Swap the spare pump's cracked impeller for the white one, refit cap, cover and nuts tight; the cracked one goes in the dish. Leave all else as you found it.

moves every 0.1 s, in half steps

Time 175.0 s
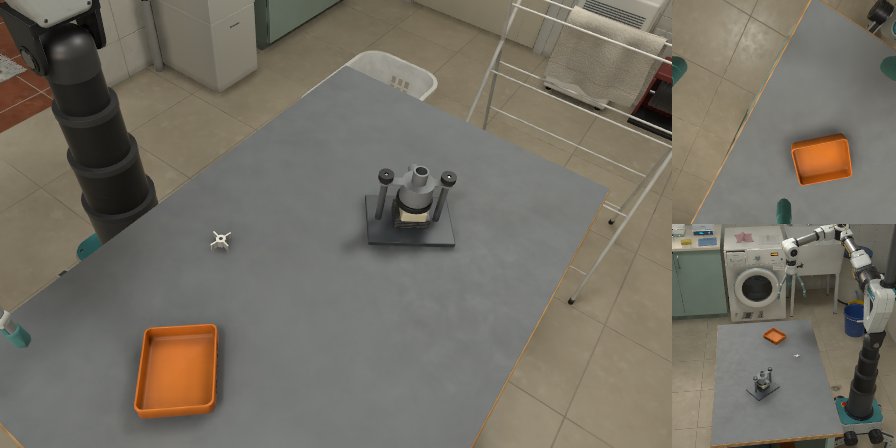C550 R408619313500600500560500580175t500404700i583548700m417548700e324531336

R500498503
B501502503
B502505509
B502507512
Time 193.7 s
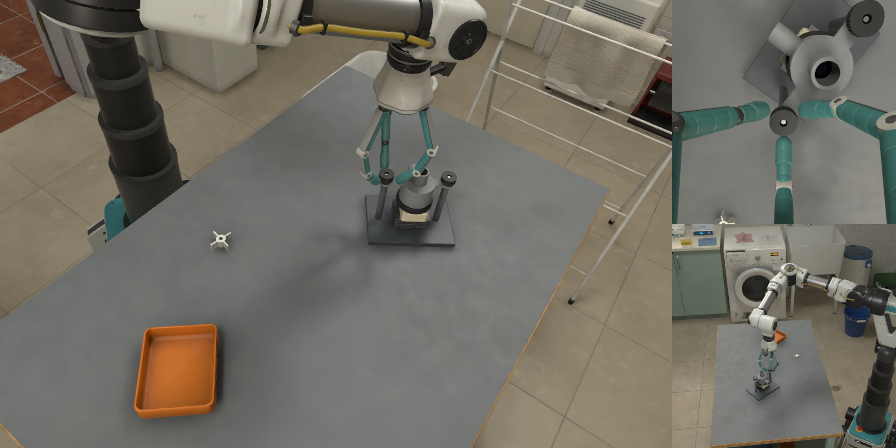C550 R530647401500600500502500400029t500479700i518511700m482511700e454550360

R496498501500644500500
R497496503500644500500
R499496501500646500500
R497496503500646500500
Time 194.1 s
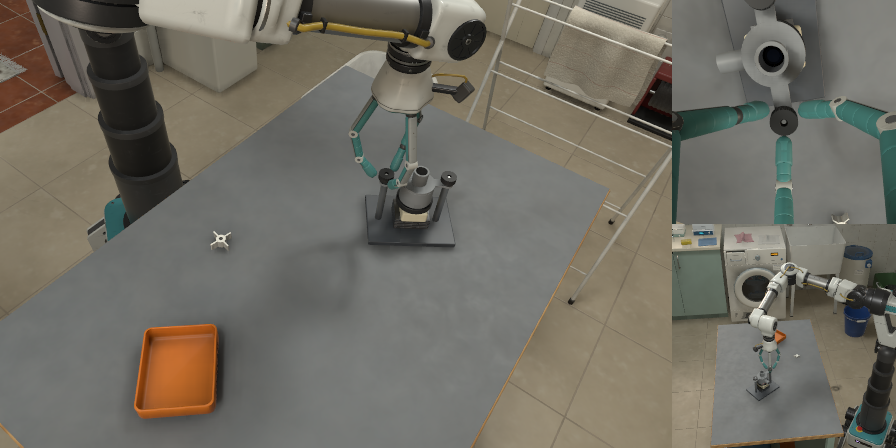C550 R530647401500600500430500429030t500478699i518511700m482511700e454549360

R499498501500646500500
R499498501500646500500
R497498503500646500500e499506499
R497496503500646500500
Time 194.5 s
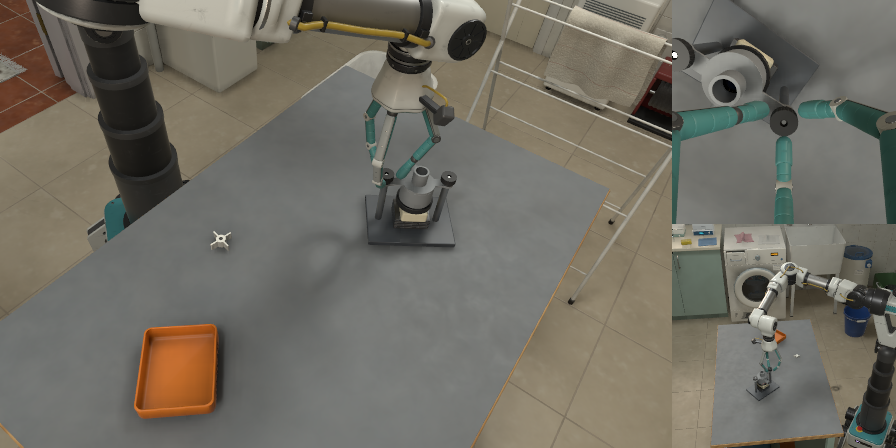C550 R530647401500600500400500502030t500478699i518511700m482511700e454549360

R497496503500644500500
R499498501500644500500
R499498501500646500500
R499500501500646500500
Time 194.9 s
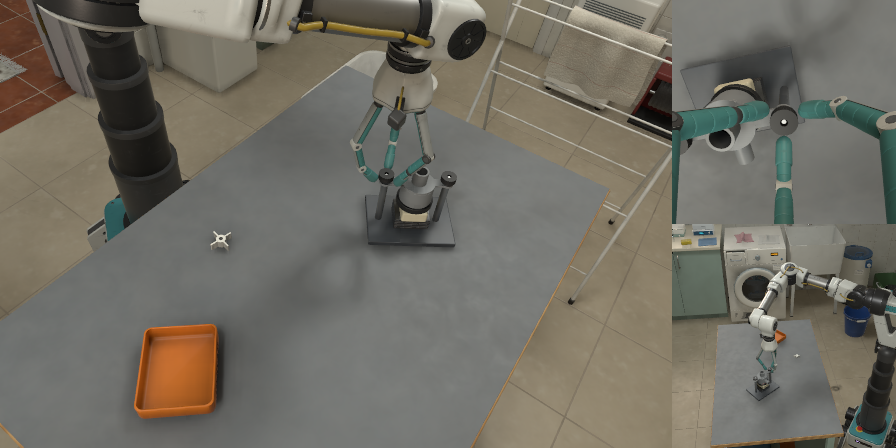C550 R530647401500600500432500573030t500478699i518511700m482511700e454549360

R496500501500646500500
R496502501500638500500
R497500503500600500500
R499500501500558500500
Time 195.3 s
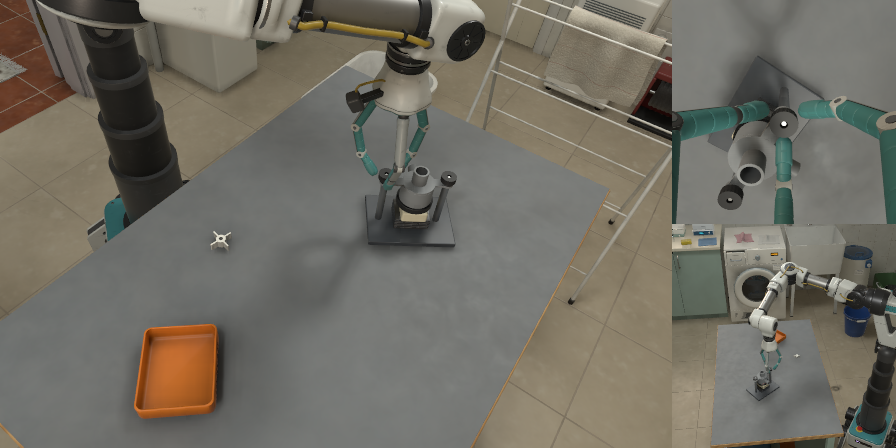C550 R530648401500600500500500600030t500478699i518511700m482511700e454548361

R499498501
hold
hold
hold
R497498503500498500500t500504500i496497500m505497500
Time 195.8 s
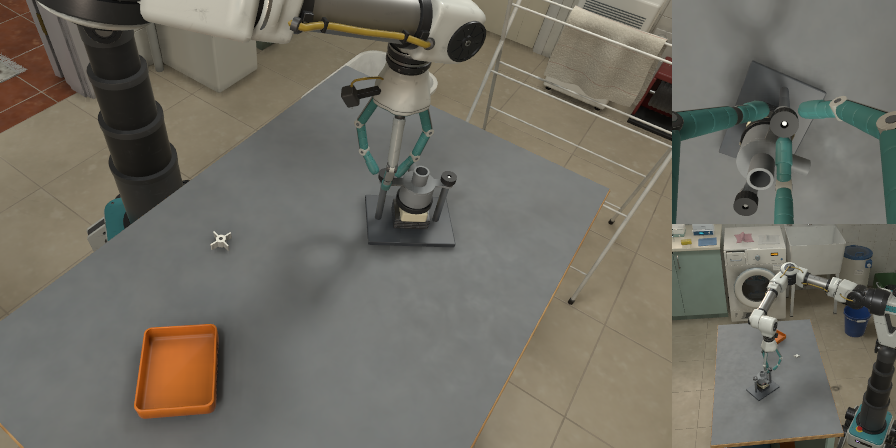C550 R530648401500600500511500599030t500478699i518511700m482511700e454549361

R497498503500496500500
R497498503500494500500t500504500i496497500m505497500
R497496503500492500500t500504501i499500500m501500500
R499496501500484500500t500504500
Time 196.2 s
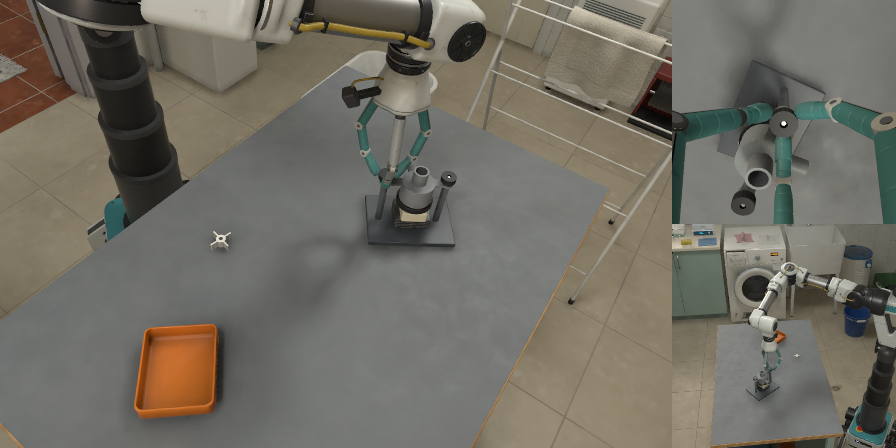C550 R530648401500600500508500600022t500483700i515508700m485508700e454549361

R499496501500468500500t500502499i495498498m506497498
R497498503500432500500t500506497i489493496m512493496
R497498503500396500500t500510496i484489494m518490493
R497496503500370500500t500511496i484490494m519491493
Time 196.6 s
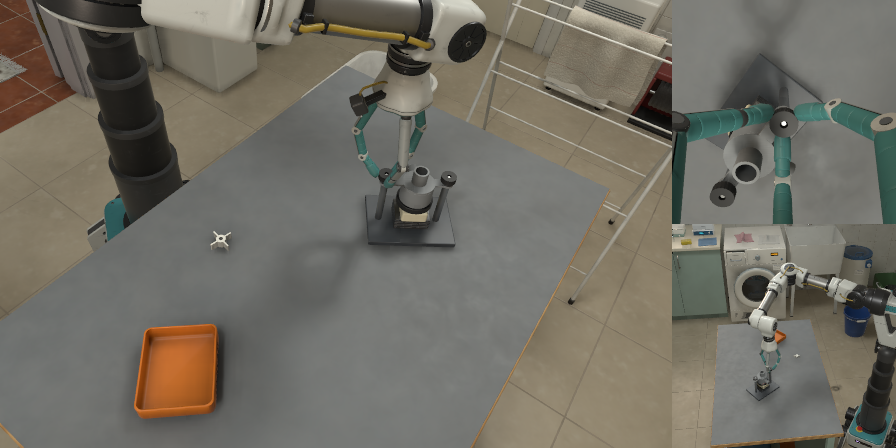C550 R530648401500600500478500597020t500484699i514508699m485507700e454549360

R499496501500358500500t500509497i487492495m516494494
R499496501500354500500t500507498i490494497m514496496
R497496503499354499500i489494496
R497496503499354499500
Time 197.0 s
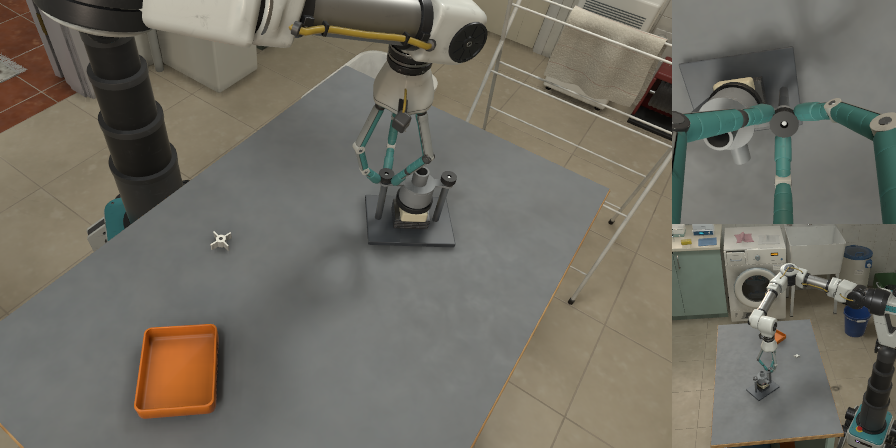C550 R530648401500600500415500553020t500484699i514508700m486507700e454550360

R497496503500352500500i489493496
R497496503500352500500
R499496501500352500500
R497496503501352499500
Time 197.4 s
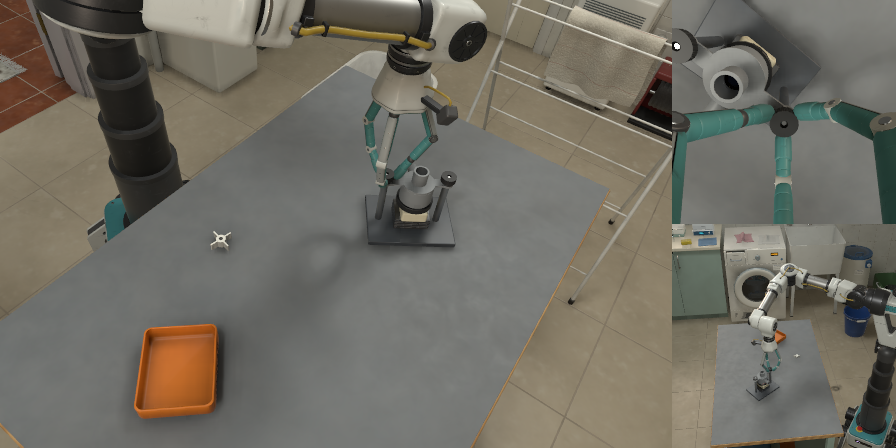C550 R530648401500600500403500474020t500484699i514508700m486507700e454550360

R499496501500352500500
R499496501500352500500
R499496501500352500500
R497496503500352500500
